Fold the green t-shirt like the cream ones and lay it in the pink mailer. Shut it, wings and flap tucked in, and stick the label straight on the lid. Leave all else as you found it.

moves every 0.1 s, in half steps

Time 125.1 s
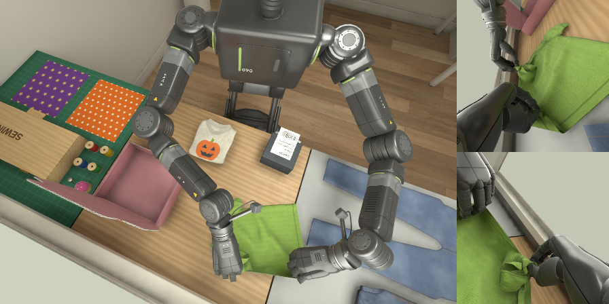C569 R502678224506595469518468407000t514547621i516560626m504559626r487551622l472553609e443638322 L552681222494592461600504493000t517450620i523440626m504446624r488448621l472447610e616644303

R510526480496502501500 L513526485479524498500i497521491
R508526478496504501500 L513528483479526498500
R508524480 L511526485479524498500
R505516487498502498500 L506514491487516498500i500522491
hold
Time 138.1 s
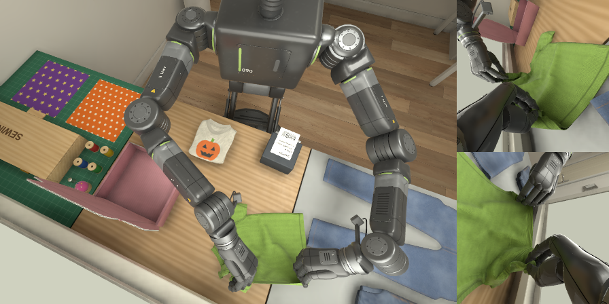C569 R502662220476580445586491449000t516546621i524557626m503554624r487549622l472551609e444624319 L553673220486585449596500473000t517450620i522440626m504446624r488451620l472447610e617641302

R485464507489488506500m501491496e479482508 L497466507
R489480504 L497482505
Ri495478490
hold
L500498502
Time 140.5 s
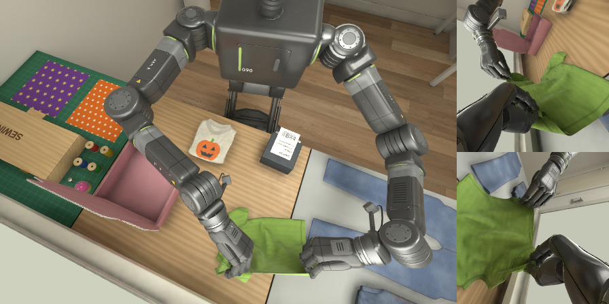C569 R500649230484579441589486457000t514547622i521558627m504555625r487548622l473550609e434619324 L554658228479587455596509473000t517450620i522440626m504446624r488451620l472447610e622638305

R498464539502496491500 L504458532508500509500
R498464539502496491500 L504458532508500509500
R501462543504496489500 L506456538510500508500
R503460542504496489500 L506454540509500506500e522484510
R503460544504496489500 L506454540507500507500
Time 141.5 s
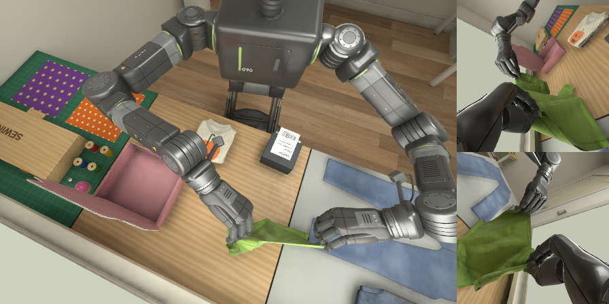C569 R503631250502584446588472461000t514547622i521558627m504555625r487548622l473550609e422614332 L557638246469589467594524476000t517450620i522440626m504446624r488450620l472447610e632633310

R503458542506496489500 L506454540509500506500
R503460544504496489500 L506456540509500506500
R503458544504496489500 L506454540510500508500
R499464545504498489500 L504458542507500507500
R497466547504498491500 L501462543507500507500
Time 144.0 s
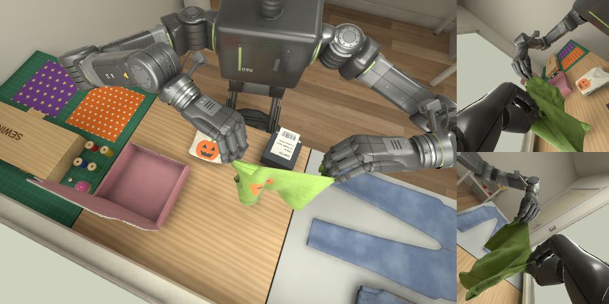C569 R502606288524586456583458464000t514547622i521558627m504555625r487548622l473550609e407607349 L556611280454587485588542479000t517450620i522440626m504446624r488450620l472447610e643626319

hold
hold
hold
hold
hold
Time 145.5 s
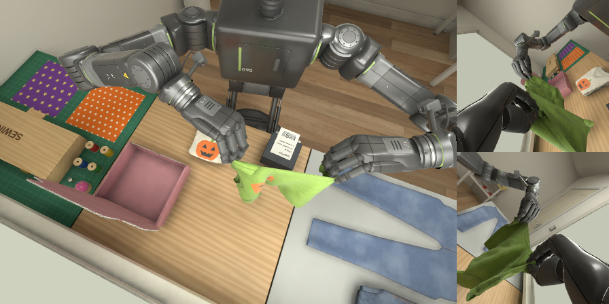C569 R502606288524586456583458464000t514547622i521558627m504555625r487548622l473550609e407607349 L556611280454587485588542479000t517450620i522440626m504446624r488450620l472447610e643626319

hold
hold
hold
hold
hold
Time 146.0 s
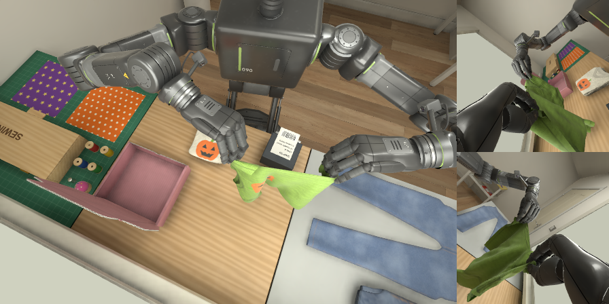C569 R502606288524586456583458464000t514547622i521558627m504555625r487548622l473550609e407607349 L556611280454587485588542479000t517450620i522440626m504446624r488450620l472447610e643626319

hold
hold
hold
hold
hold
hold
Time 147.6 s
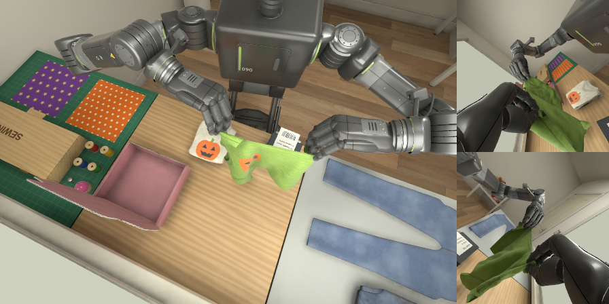C569 R494607305529587461585458468000t514547622i521558627m504555625r487548622l473550609e399609363 L549611292454589494585542468000t517450620i522440626m504446624r488450620l472447610e640627316

R502530469499500506500 L502530469493498497500
R503530465497502507500 L503532465493498497500
R503530467497502507500 L503532467493498497500e500506502
R504530469497502507500 L502530469493498497500
R502530471497502507500 L502528469491496498500
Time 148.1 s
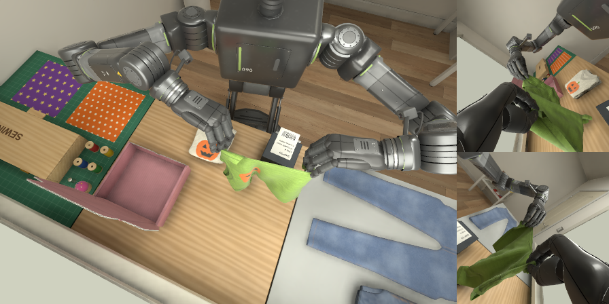C569 R495615297523588459587462468000t514547622i521558627m504555625r487548622l473550609e401611358 L549619284457589489587538467000t517450620i522440626m504446624r488450620l472447610e640629316

R502528469495502507500 L501530467491496498500
R501530467497502507500 L501532467493498497500
R501530467497502507500 L502532469493498497500
R501530467497502507500 L502530469493498497500
R501530467495502507500 L500530469491496498500
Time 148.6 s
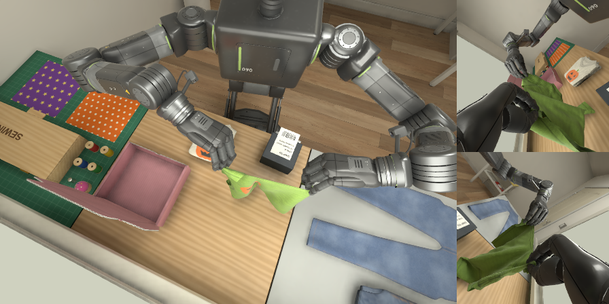C569 R495623288518589457588467468000t514547622i521558627m504555625r487548622l473550609e403614354 L549627275459590483588534467000t517450620i522440626m504446624r488450620l472447610e639632315

R502530469 L499530467493498497500
R502530469497502505500 L501530467493498497500
R499528465495504507500 L501530467493498495500
R499528464495504507500 L499530465491498496500
R499528464495504507500e511502483 L497530464491498496500
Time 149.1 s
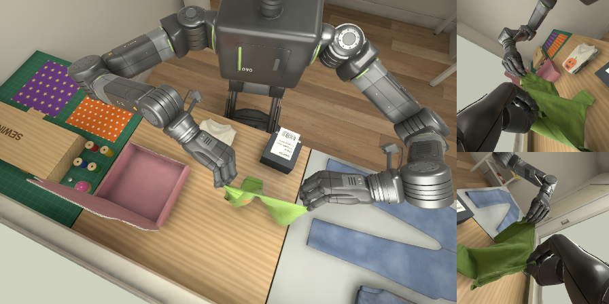C569 R496630279512588454589470467000t514547622i521558627m504555625r487548622l473550609e406617349 L550635266462589477589529466000t517450620i522440626m504446624r488450620l472447610e636635314

R499528464495504507500 L497528464491498498500
R499526464493504507500 L499528464491498496500e490504492
R499528464493504507500 L497528464491498496500e490502492
R499528464495504507500 L497528464491498496500
R499528464495504507500 L497530464491498498500
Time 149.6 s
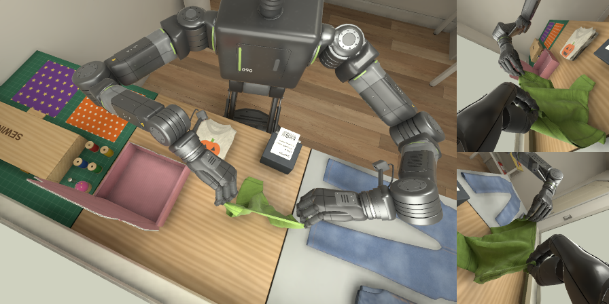C569 R495638269505587450590474465000t514547622i521558627m504555625r487548622l473550609e409618345 L549643257465589470591524465000t517450620i522440626m504446624r488450620l472447610e633636312

R499528464495504507500 L499530464491498496500
R499528464495504507500 L499530464491498496500
R499526464495504507500 L497528464491498496500
R499528464493504507500 L497530464491498498500
R499528464493504507500 L497530464491498496500
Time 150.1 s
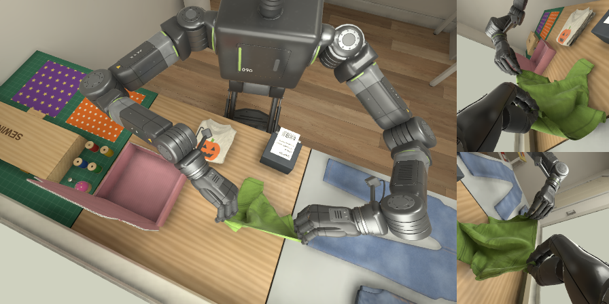C569 R495645260498585447590479463000t514547622i521558627m504555625r487548622l473550609e413621340 L548651247468588464592519465000t517450620i522440626m504446624r488450620l472447610e629639309

R499528464495504507500 L499530464491498496500
R499528464495504507500 L497528464491498496500
R499528464495504507500 L497528464491498498500
R497526464493504507500 L497528464491498498500
R497524466493504507500 L497526466491498498500
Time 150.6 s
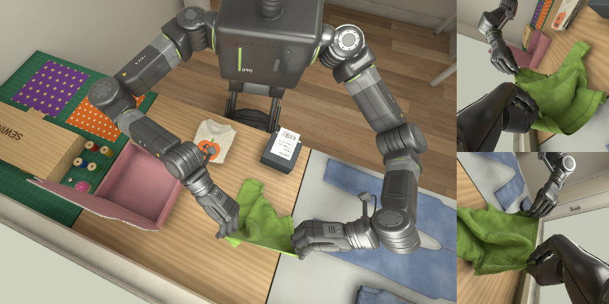C569 R495652250492582444590483461000t514547622i521558627m504555625r487548622l473550609e418624336 L548659237471586457593514465000t517450620i522440626m504446624r488450620l472447610e625641307

R495524466493502507500 L495524466493498497500
R495522466493502507500 L495522464493498497500
R495520464493502507500 L495522464492498500500
R497522464493504506500e521504483 L495522464492500500500
R497524464495504505500 L495524466492500500500
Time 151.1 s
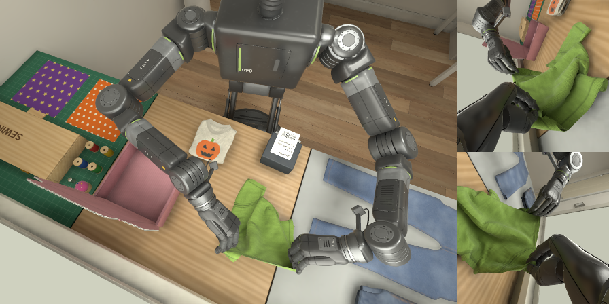C569 R494659241486579440591486460000t514547622i521558627m504555625r487548622l473550609e422627332 L547665228472583452593511465000t517450620i522440626m504446624r488450620l472447610e619643304

R495522466493502506500 L495522466493500497500
R495522466493502507500 L495522466493498497500
R495522466493502507500 L495522464494498499500
R497522464493504507500 L495522464492498500500
R495522464493504506500 L497522464492498500500
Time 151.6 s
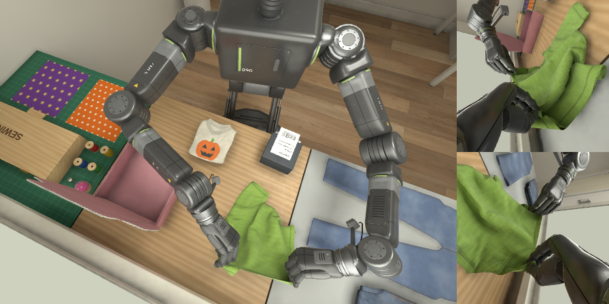C569 R492664231480575437590489458000t514547622i521558627m504555625r487548622l473550609e428629328 L546671219473581448593508465000t517450620i522440626m504446624r488450620l472447610e612644301

R497522466493502506500 L495522464491498498500
R496522468495502507500 L496522468493500497500
R496514480497502505500 L496514480496500499500
hold
hold
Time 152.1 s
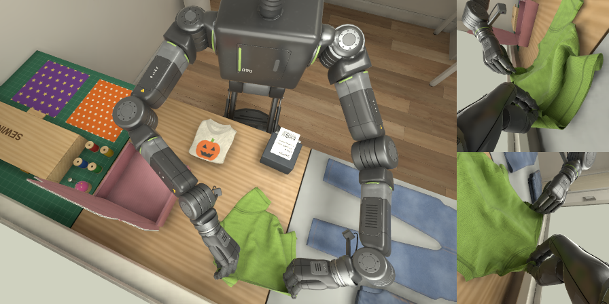C569 R492669225476572435590492457000t515547622i521558627m504555625r487548622l473550609e432631326 L545676212474579444593505465000t517450620i522440626m504446624r488450620l472447610e605643299

hold
hold
hold
hold
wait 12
R507504494498500500500 L506500489498496500500
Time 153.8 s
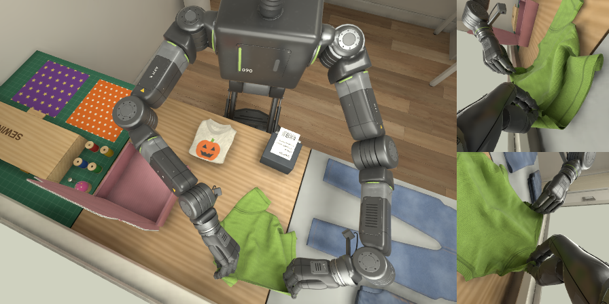C569 R492669225476572435590491457000t515547622i521558627m504555625r487548622l473550609e432631326 L545676212475579444594505465000t517450620i522440626m504446624r488450620l472447610e605643299

R514510489498502500500 L512504477495494503500
R520514488498502500500 L514508471495492503500
R520512488498502500500 L514508471495492505500
R520512488498502500500 L514506471495492503500
R520514488498504500500 L514508471493492504500
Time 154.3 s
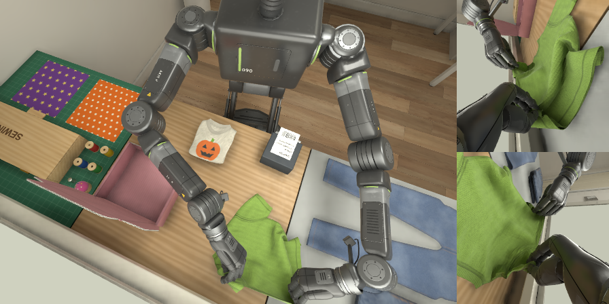C569 R497672221475571434589491456000t515547622i521558627m504555625r487548622l473550609e438633323 L549678204476576439595507470000t517450620i522440626m504446624r488450620l472447610e602643298

R518514486 L514508471493492504500
R518514486496502501500 L514508471495492505500
R518512486496502503500 L514506471495492503500
R516512489 L513506473495492503500
R511506494498502500500 L509504484
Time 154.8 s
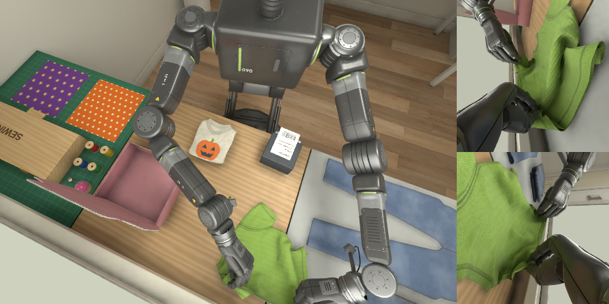C569 R501676217472569434589492455000t514547622i521558627m504555625r487548622l473550609e445636321 L552681196477572434597509476000t517450620i522440626m504446624r488450621l472447610e595639295

hold
hold
hold
L499496504500498500500
hold
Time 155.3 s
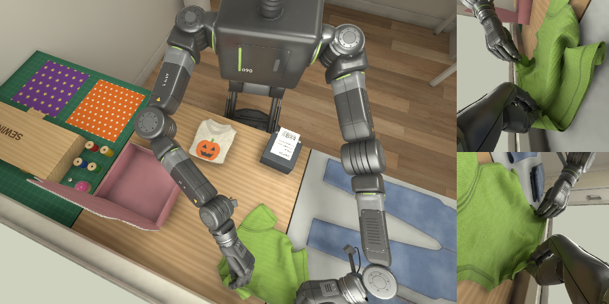C569 R501676217472569433589491454000t514547622i521558627m504555625r487548622l473550609e446636321 L552681195477572434597509476000t517450620i522440626m504446624r488450621l472447610e593638295

hold
L501496506
hold
hold
hold
R506500507502494500500 L508498509500500500500
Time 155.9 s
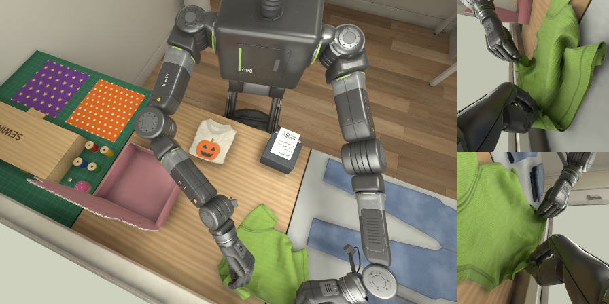C569 R501676217472569433589491454000t514547622i521558627m504555625r487548622l473550609e446636321 L552681196478572434597509477000t517450620i522440626m504446624r488450621l472447610e594639295

R513504512506486499500 L517500511502502500500
R517506515508482498500 L523500514504504499500
R517504513505482497500 L521498514
R517504513505482497500 L522500516504504499500
R517504513505482497500e503488495 L522504516
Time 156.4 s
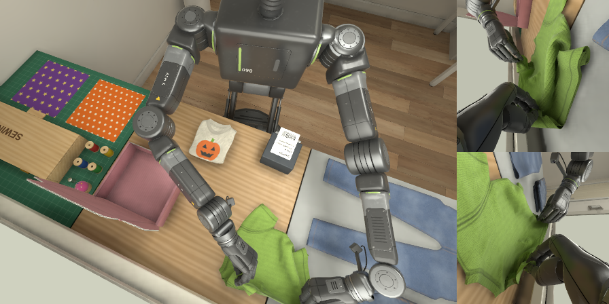C569 R506678219482573434594492466000t514547622i521558627m504555625r487548622l473550609e446634320 L557682198476573436596509474000t517450620i522440626m504446624r488450621l472447610e597639296

R515508515508484498500 L517502515504504499500
R511514516508486498500 L513508516505504497500
R509514516508486500500 L509506514505506497500
R508516517508488500500 L509508514505506495500
R508516517508488500500 L509510514505506495500
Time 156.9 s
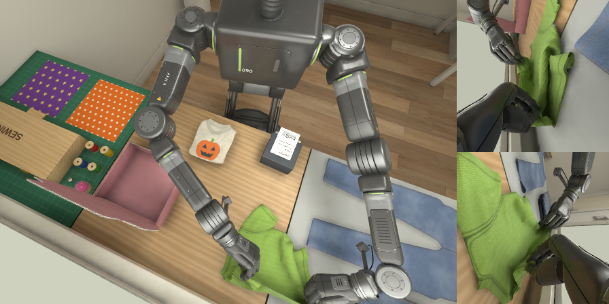C569 R509681222490576436597493476000t514547622i521558627m504555625r487548622l473550609e446634320 L560684200475576440595508471000t517450620i522440626m504446624r488450621l472447610e596638295

R509516516508488500500 L509510514505504495500
R509516514508486500500 L510508518505504497500e485482495
R509514514508486500500 L508508519505504497500e489486496
R509516516510486500500 L507504515504504497500
R507516515508488500500 L502502512
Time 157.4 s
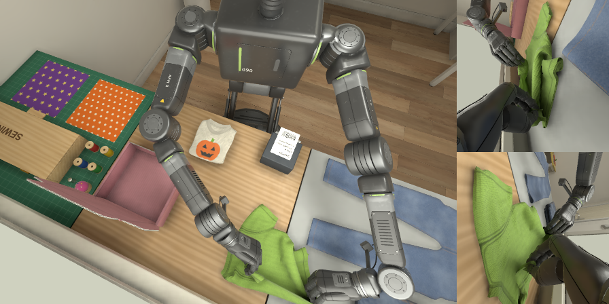C569 R512687225497581442599495488000t514547622i521558627m504555625r487548622l473550609e449637320 L563687203476580445594506467000t517450620i522440626m504446624r488450620l472447610e593634294

R504508509
R501502506502498500500
hold
R499498504
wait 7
R499496504 L499496506t503477487
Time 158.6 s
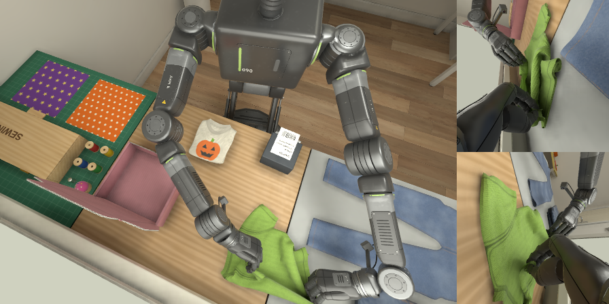C569 R513688226499583444599495490000t514547622i521558627m504555625r487548622l473550609e450638320 L563687203476580445594506467000t517450620i522440626m504446624r488450620l472447610e594634294

Rt504520490i499480492m501492496r500502500l499502500 L500496508t501484492i498518493m500506497r500499500l500499500
R499496506t502503498i500491496m501498498r500507500l499507500 Lt499500500i499509497m500500499r500495501l500495500
R501498506t501492502i500498498m500501499r500508500 L500496510t498513504i499503499m500496501r500492501
Rt500485503i499503499m500506500r500510500l500509500 L500496508t498518504i500499499m500492501r500491500l500493500
R501498506t500488503i499501499m500503500r500505500l500505500 L500498510t498517504i499502499m500495501r500494500
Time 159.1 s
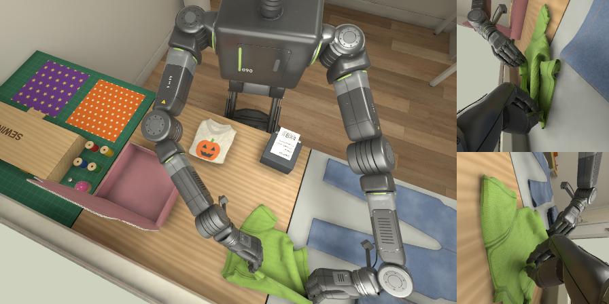C569 R513688227499583444599495490000t515542623i521558626m504557625r487555622l472556609e450638320 L564687204476580445594506467000t516456622i521441626m504443625r488443622l472442610e598637295

Rt500487501i500506499m500507500r500507500l501507500 L500496508t500512501i500495500m500494500r500493500l500493500
R499496506t500497500i500502500m500502500r500503500l501504500 Lt500503500i500498500m500498500r500497500l500496500
R499496506t500496500i500506500m500505500r500506500l500507500 L500496508t500504500i500494500m500495500r500495500l500494500
R500494508t500499500i500503501l500504500 L500494510t500501500i500497500m500498500r500498500l500497500
R501484516500506500500t500496500i500505500m500505500r500506500l500506500 L506484519500496500500t500504500i500495500m500495500r500495500l500495500
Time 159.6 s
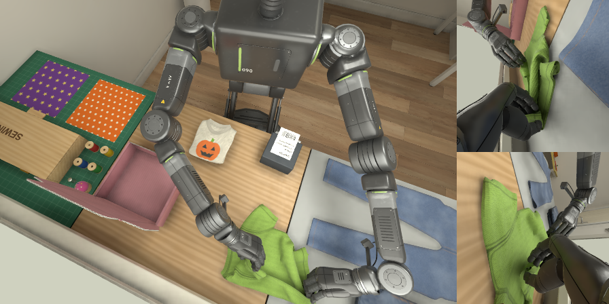C569 R513688228499583444599495490019t515529624i521564625m504564625r487564622l472566609e449638320 L564688205476580445594506467019t515471624i521436625m504436625r488435621l472434610e600639296

R504470528502512500500e472468502 L510472529500492502500m500497500r500497500
R506460538502518500500r500502500l500502500e464454501 L516466540503490504500
R508452547504522497500t500497500i500503500m500503500r500502500l500503500e464448503 L518458547503488504500t500503500i500497500m500497500r500497500l500497500
R504452550505524497500t500497500i500503500r500502500 L518456549505486503500t500503500
R493454544509528492500t500497500i500503500m500503500r500503500l500503500 L510458541509480504500t500503500i500497500m500497500r500497500l500497500
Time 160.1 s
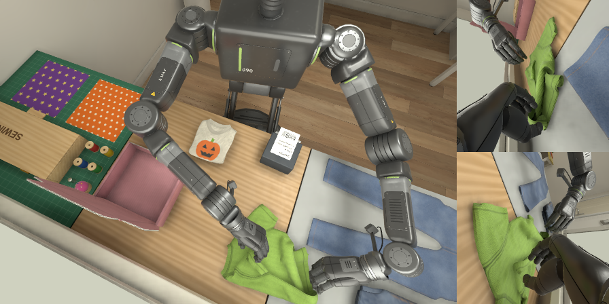C569 R515679237492584447597495476030t515525624i521569625m504569625r487570622l473572609e441628321 L568680214480581445597508476029t515475624i521431625m504431625r488430621l472428610e620645306

R482464540510530490500t500497500i500503500m500502500r500503500l500502500 L504464528513476503500t500503500i500498500m500498500
R475468536512532487500m500502500l500502500 L500466520515476503500i500498500m500498500r500498500l500498500
R475470536512530489500t500498500i500502500m500502500r500502500l500502500 L500466518517476503500t501503500i500498500m500498500r500498500l500498500
R474468534512530489500 L502466520517474503500
R475466536512530487500t500498500i500502500m500502500r500502500l500502500 L502466520517474503500t500502500i500498500m500498500r500498500l500498500
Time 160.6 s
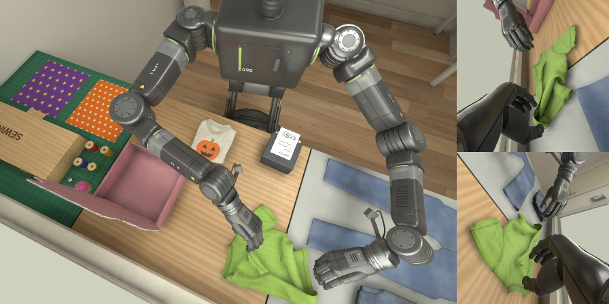C569 R509672246487589457587490452036t514522624i521573625m504573625r487573622l472575609e433625325 L569672219488587452599512497036t515479624i521428625m504427625r488427621l473425610e627642309

R475466536512532487500 L502466520517474503500
R473468536512532487500t501497500i500502500m500502500r500502500l500502500 L502466518517474503500t500502500i500498500m500498500r500498500l500498500
R472470534512532489500e478484513 L502468518517474503500
R472470534512530489500i500502500m500502500r500502500l500502500 L504468518517474503500t500502500i500498500m500498500r500498500l500498500
R475468536512530489500t500499500i500501500 L502466518517474503500r500499500
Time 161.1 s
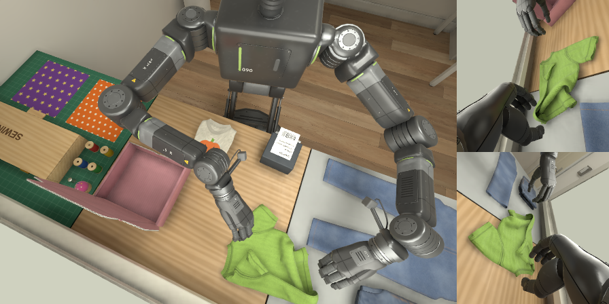C569 R503665254486594470570488430041t515519624i521575625m504575625r487576622l472577609e426622329 L571665224495593463597513521041t515481624i521425625m504425625r488424621l473423610e631638311

R475468536512530487500t500498500i500502500m500502500r500502500l500502500 L504466520517474503500t500502500i500498500m500498500r500498500l500498500
R473468536510530490500i500501500 L502466520517476503500r500499500
R472468534510530490500t500498500i500502500m500502500r500502500l500502500 L502468518517476503500t500502500i500498500m500498500r500498500l500498499
R472470534512530489500 L502468518516474501500
R476472531512528489500 L503470516515476501500l500499500
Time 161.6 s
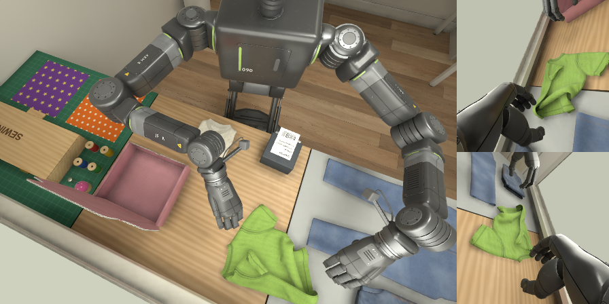C569 R497658263490598482549490414046t515517624i521577625m504578625r487578622l472580609e421619332 L572658228500597476590510543046t515483624i521423625m504422625r488422621l473420609e633634311

R484482522507518493500 L500480512511484502500
L499490506504494501500
hold
hold
hold
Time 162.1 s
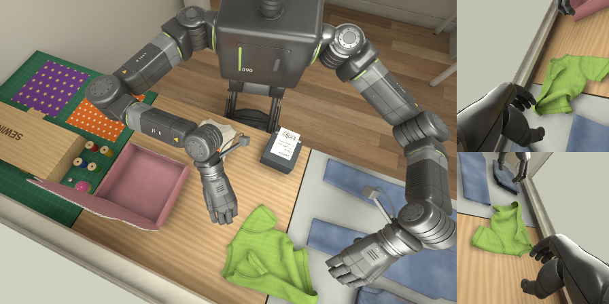C569 R495656265491599486542491410046t515516624i521578625m504578625r487578622l472580609e420618333 L572656230501598481587509549046t515484624i521422625m504422625r488422621l473420609e634633311

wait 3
L498498502
hold
hold
R503498504500502500500i500499500m500499500r500499500l500499500 L496500503500498500500m500501500
R519508502502508498500 L490510502502488502500
R536520499505514495500t500501500m500498500r500498500 L484522501507476503500t500499500r500501500l500501500
R547530499507518494500t500505500i500499500m500499500l500499500e544510466 L480530502509468504500i500501500
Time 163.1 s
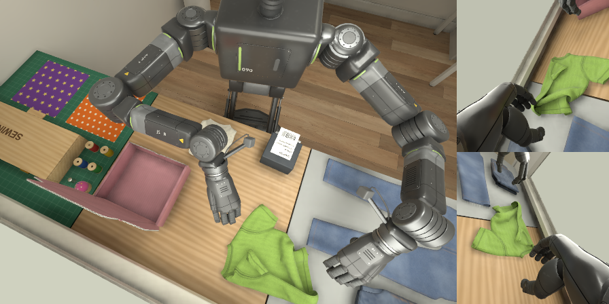C569 R499658265492599488538492408046t515516624i521577625m504577625r487577622l472579609e423619331 L571658230501598483583509556046t515484624i521422625m504423625r488422621l473420609e633634311

R549530498505520495500t500502500i500498500m500498500l500499500 L482532502509466504500i500500501
R549530498505522495500t500503500 L482530502509466502500i500501500m500501500
R549530498505522493500t500499500r500499500l500499500 L480530502509466502500r500501500l500501500
R549530500505520493500i500499500l500499500 L478532504509466502500
R549530498505520495500t500501500i500499500m500499500r500498500l500498500 L480532504509466504500r500501500l500501500
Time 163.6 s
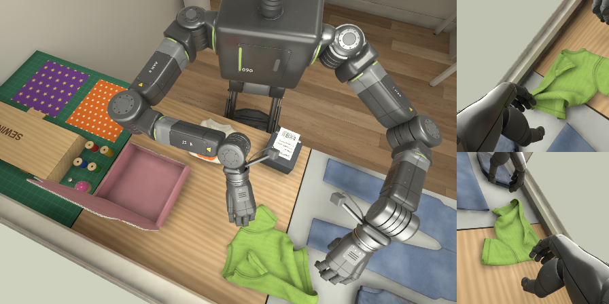C569 R510665265495600493522495403041t515519624i521575625m504575625r487576622l472578609e435623323 L567666230502599490565506575044t515483624i521424625m504424625r488423621l473421609e631637310

R549530498505520495500t500504500i500498500 L482530502507466505500t500499500i500501500m500501500
R549530498505520495500t500502500m500498500r500498500 L480530502509466504500i500500501r500501500l500501500
R547530499505520493500t500504500i500498500l500499500e553514481 L480532502509466502500t500495500i500502500m500502500
R547530501505520493500t500501500m500498500r500498500l500498500 L480532502509466502500t500499500m500501500r500501500
R545538501503520495500t500503500i500499500m500499500 L480538502505468503500l500501500
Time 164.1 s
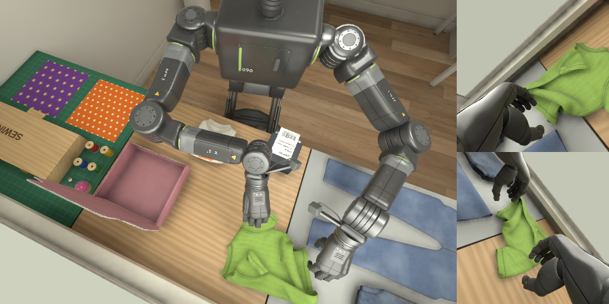C569 R522673264499600499505499400036t515522624i521573625m504573625r487574622l472576609e448628318 L562674230501600498541501591040t515480624i521425626m504425625r488424621l473422609e626640308

R544548503502518500500t499500500i500499500m500498500r500498500l500498500 L482544502500468502500t500501500r500501500
R541556502500518500500t500504499i500498500m500499500 L482548504500468500500
R535552503498516500500t500499500i500499500 L484546501500472498500
R523542503 L488538502500482500500
R509530502500504500500 L494528501e494508499
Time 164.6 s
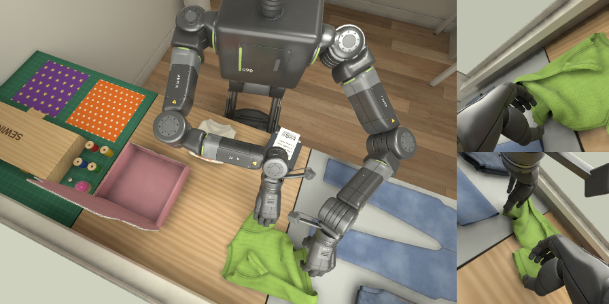C569 R533686264500600500490500401033t515524624i521571625m504571625r487572622l472574609e460635317 L558686230500600500516500599040t515481624i521426625m504425625r488425621l473423609e621646307

R500522500 L498520502500498500500
R498520502 L500520502
R498520502 L500520502
R498518502 L500520502
R498512502 L498510502
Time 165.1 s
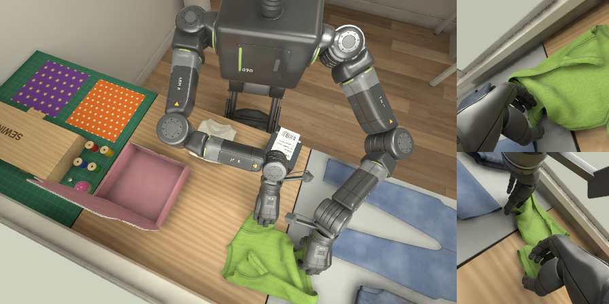C569 R533692264500600500489500401033t515523624i521571625m504571625r487572622l472574609e461638317 L558692230500600500515500599040t515481624i521426625m504425625r488425621l473423609e621648308

hold
L498500502
hold
Lm500501500
hold
Lm501500500
L498502502
R498500502t500502500i500498500m500498500r500498500l500498500 Lt500498500i500502500m500502500r500502500l500502500
Rt500504499i500499500m500499500r500495500l500494500e502494498 Lt500496499i500501500m500501500r500506500l500507500
Rt500501500i500499500m500498500r500499500l501498500 Lt500498500i500501500m500501500r500502500l500501500
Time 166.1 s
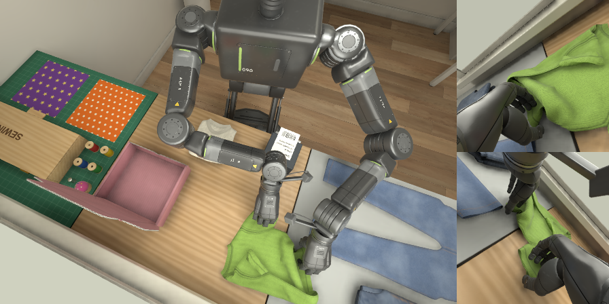C569 R533693264500600500489500401031t515524624i521570625m504570625r487570622l472572609e461639317 L558692230500600499515501599037t515479624i521427625m504427625r488427621l473425609e621648308

Rt500504499i500498500r500496500l501495500 Lt500495499i500502500m500501500r500505500l500504500
Rt500508498i500496499m500498499 Lt500500501i500501500r500498500l500498500
Rr500496500 Lt500497500i500501500r500503500l500504500
Rt501507499i500497500m500498500 Lt500500501i500501500m500502500r500499500l499500500
Rt501508499i500496500m500497500 Lt500498499m500501500r500504500l500504500
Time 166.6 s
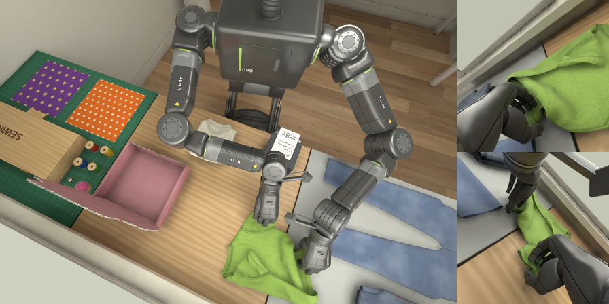C569 R533693264500600500489500401019t515533622i521566624m504568624r487565622l473567609e461638317 L558692230500600499515501599033t515476624i521428625m504428625r488430622l473428609e621648308

Rt501509498i500494499m500496500r500499500l500499500 Lt500493499i500504500m500502500
Rt501511497i500492498m500495499r500497500l500497500 Lt500499500m500503500r500501500l500501500
Rt500505499i500495499r500496500l500496500 Li500499500m499500500l500501500
Rt499499501i500499500m500498500l500496500 Lt501492498i500504499m500503499r500502500l500502500
Rt499495502i500501501r500497500l500497500 Lt502483495i500508498m500505499l500503500
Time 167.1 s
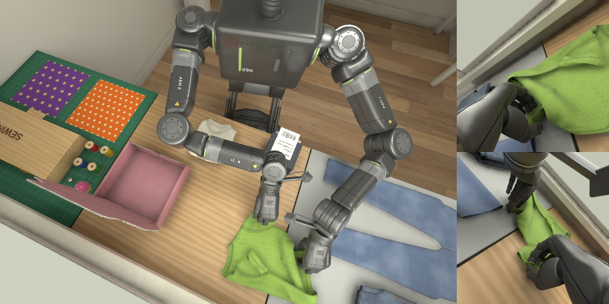C569 R533693264500600500489500401004t516542621i521559624m504563624r487561622l473563609e461638317 L558692230500600500515501599027t515473624i521430625m504431625r488432622l473431610e621648308

Rt499495502l500498500 Lt502476491i500513497m500507498
Rr500498500l500498500 Lt502478491i500513497m500507498r500502500l500502500
Rm500499500 Lt501485494m500505499r500503500l500502500
Rt500501500i500499500r500498500 Lt501487495i499510498m500505499l500503500
Rt501506498i500496499m500497500l500499500 Li499510497m500506499r500503500l500503500
